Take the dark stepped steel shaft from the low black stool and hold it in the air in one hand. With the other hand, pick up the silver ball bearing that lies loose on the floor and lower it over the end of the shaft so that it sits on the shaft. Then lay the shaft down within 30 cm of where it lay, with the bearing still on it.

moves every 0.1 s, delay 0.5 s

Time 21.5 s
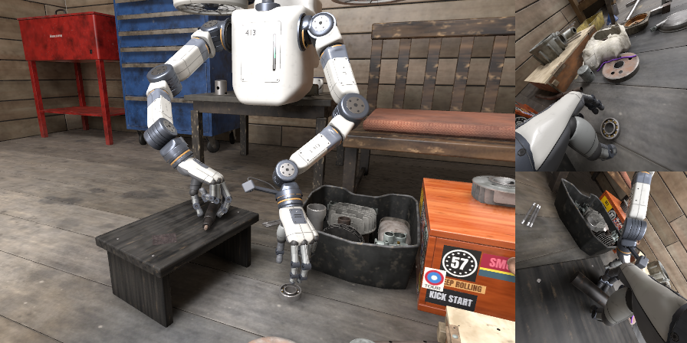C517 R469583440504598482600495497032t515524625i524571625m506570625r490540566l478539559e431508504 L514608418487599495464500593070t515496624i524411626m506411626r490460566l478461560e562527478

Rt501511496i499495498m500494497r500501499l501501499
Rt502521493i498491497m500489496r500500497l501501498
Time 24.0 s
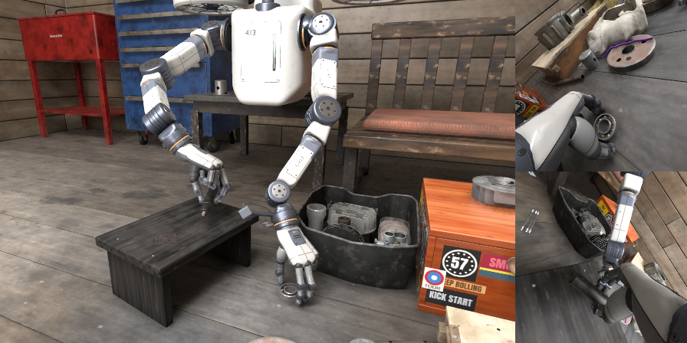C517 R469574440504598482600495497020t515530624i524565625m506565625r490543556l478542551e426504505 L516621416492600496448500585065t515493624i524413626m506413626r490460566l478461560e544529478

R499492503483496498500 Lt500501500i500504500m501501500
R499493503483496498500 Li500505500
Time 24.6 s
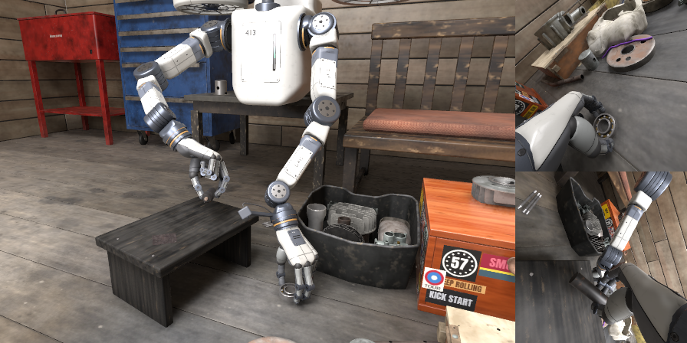C517 R469571440510589455599492508020t516530624i524565625m506565625r490543556l478542551e418507515 L515621416492600496448500585049t515485624i524419626m506422626r490460566l478461560e543529478

R500494501483495497500 Lt502473495i499511498m499512497r500500497
R500494501483495497500 L500497500t502472493i499513497m499513496r500500497l501500497
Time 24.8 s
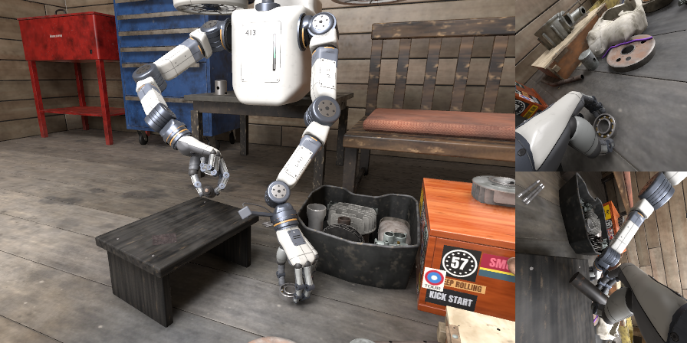C517 R469569441512584447599493511020t516530624i524565625m506565625r490543556l478542551e416508519 L515621416492600495448500585049t515486624i524421626m506422626r490460566l478461560e543529478

R499494501483495498500 L500493499t502472493i498515497m500514496r500500497
R499494502483495498500 L500486499500502500500m500515496r500500497l501500497
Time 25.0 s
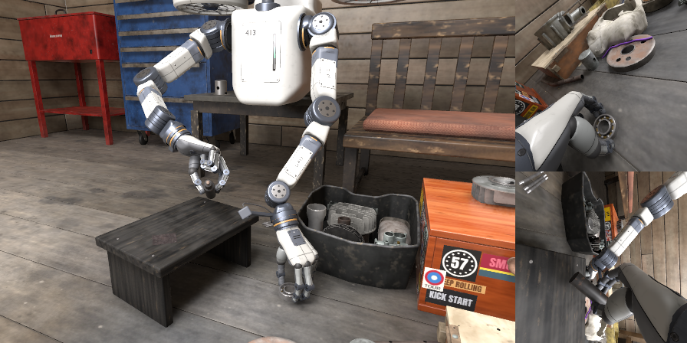C517 R469567441516574435598493516020t516529624i524565625m506565625r490543556l478542551e415511524 L515621416492600496448500585049t515487624i524424625m507422626r490460566l478461560e543529478

R499494502483495498500 L499479500500505500500r500500497e528496496
R499494501483496498500 L498468500500508501500r500500497l500500498
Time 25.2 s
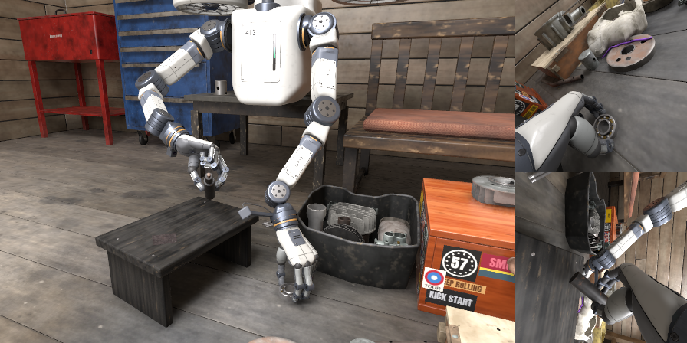C517 R469566441520565426598494521020t516529624i524565625m506565625r490543556l478542551e415513528 L515621416492600496448500585046t515485624i524424626m506424625r490460565l479461559e543529478

R499493500483496498500 L497459500500512502500m500514496r500499497l500500498
R499494501483495498500 L496453500501516502500
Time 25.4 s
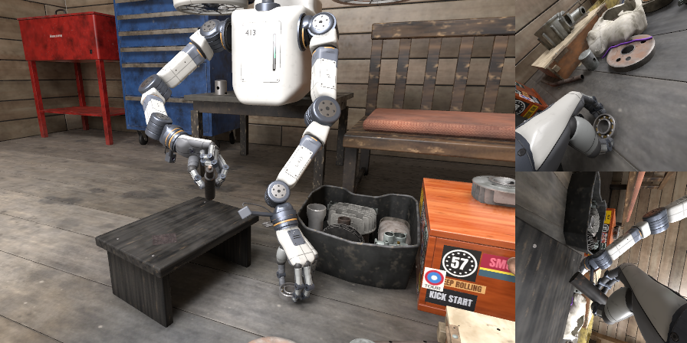C517 R469564441524554420597495525020t516530624i524565625m506565625r490543556l478542551e416517531 L515620416492600496448500585044t515484624i524424625m506424625r490460563l479461557e544529478

R500494501483495498500 L495450501501518503500t501472493r500499498l500499498
R499495501485496498500 L493448501500519503500e537476490
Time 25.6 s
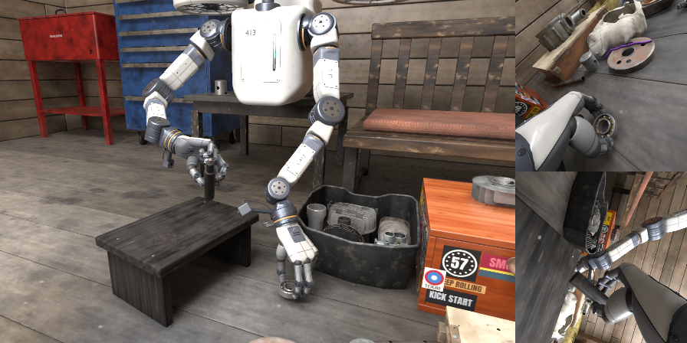C517 R469563441528543414596497529020t516530624i524565625m506564625r490543556l478542551e418520534 L515617416492600495449500586044t515484624i524424625m506424625r490460561l479461556e548529478

R499496500487496498500t500525491 L492448502500519503500
R500497500491497499500 L491448502500519503500r499499499l500499499
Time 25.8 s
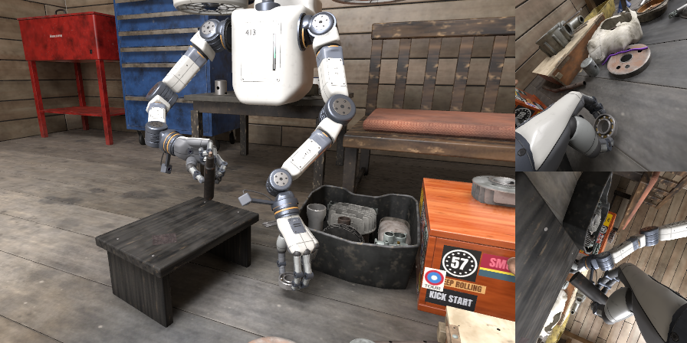C517 R468561441531532410594500533020t516530624i524565625m506564625r490543556l478542551e420522536 L515611416491600496454500589044t516484624i524425625m506425625r490460560l479461554e555527476

R500497500494499500500 L490448502500519503500
R500498500497500500500 L488449503501519504500
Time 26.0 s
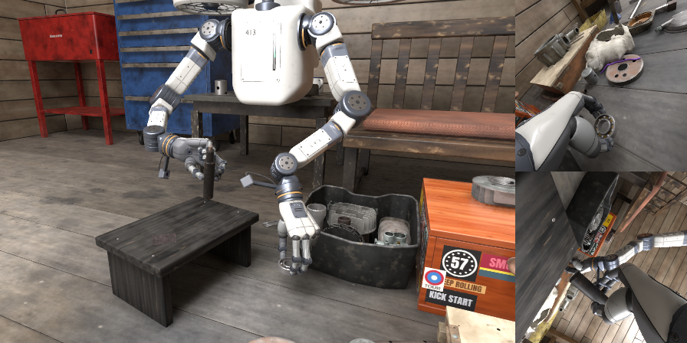C517 R468559441535520408593503536020t516530624i524565625m506564625r490543556l478542551e423524537 L515601417490599497465499594044t516484624i524424625m506425625r491459558l479461553e565524475

L487450504501519504500r500498499l500499500
L485450505500519503500
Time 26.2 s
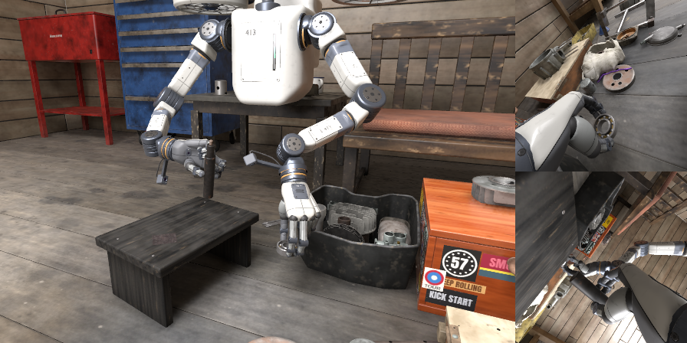C517 R468558442538509408592506539020t516530624i524565625m506564625r490543556l478542551e425526537 L514589417488599499478499598044t515484624i524425625m506425625r491459557l479460552e573519473

L483452507500518503500e506477490
L479454508500518503500
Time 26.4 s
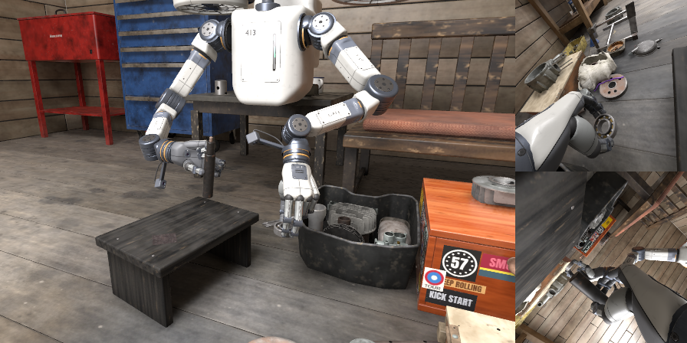C517 R468557442540503408591508540020t516530624i524565625m506565625r490543556l478542551e427527536 L513581418486599500489499599044t515484624i524425625m506425625r491459557l479460552e579514471

L475456510500519503500
L470461513501519503500
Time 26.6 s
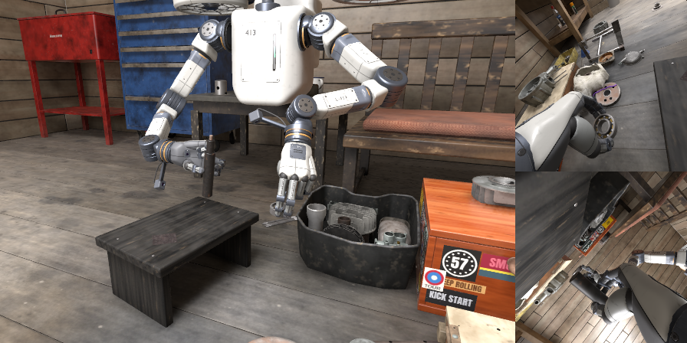C517 R468557442540499409591509540020t516530624i524565625m506565625r490543556l478542551e427527537 L510567419484599503508498600044t515484624i524425625m506425625r490458556l478459551e583509470

L467466515501518503500
L466475515500516503500
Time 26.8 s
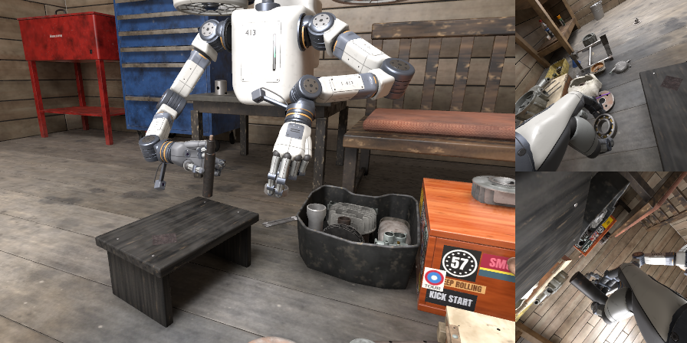C517 R468557442540499409591509540020t516530624i524565625m506565625r490543556l478542551e427527537 L507556420483598505522499597044t515484624i524425625m506425625r490457556l478458551e586504468

L469483514500514503500
L477490511500510502500
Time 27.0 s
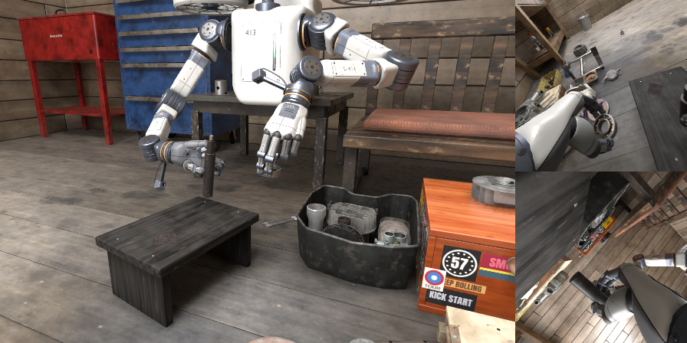C517 R468557442540499409591509540020t516530624i524565625m506565625r490543556l478542551e427527537 L504548422482598507532499595044t515484624i524425625m506425625r490457556l478458551e586499466

L485495506500506501500
L492499503
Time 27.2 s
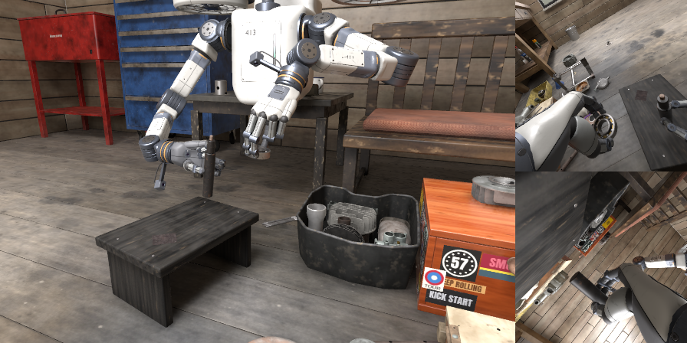C517 R468557442540499409591509540020t516530624i524565625m506565625r490543556l478542551e427527537 L497537425481598511549500587044t515484624i524425625m506425625r490457556l478458551e584497463

L498499501500501500500
hold
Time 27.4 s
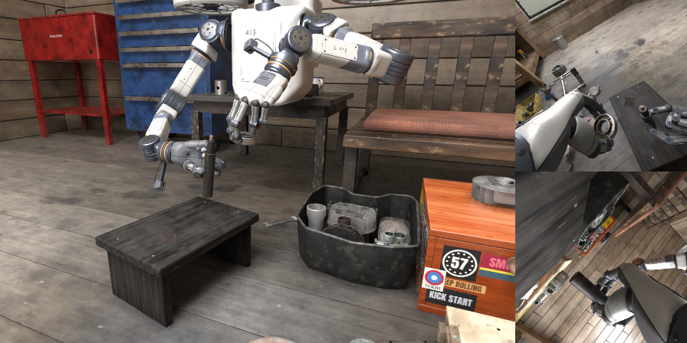C517 R468557442540499409591509540020t516530624i524565625m506565625r490543556l478542551e427527537 L489531429481597513560501580044t515484624i524425625m506425625r490457556l478458551e579497460

Rt499525491
L500500500
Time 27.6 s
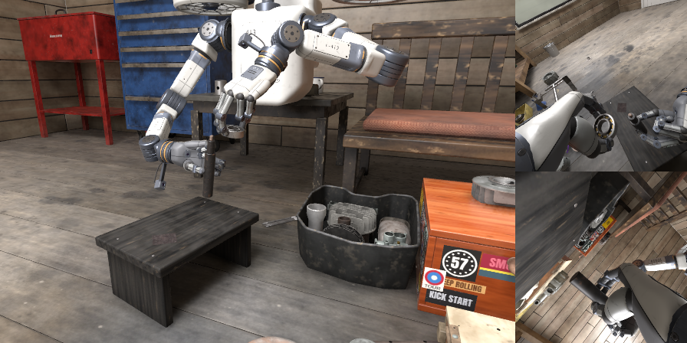C517 R468557442540499409591509540020t516530624i524565625m506565625r490543556l478542551e427527537 L485529431481597514565502576044t515484624i524425625m506425625r490457556l478458551e576497458

L497500502
L494499504
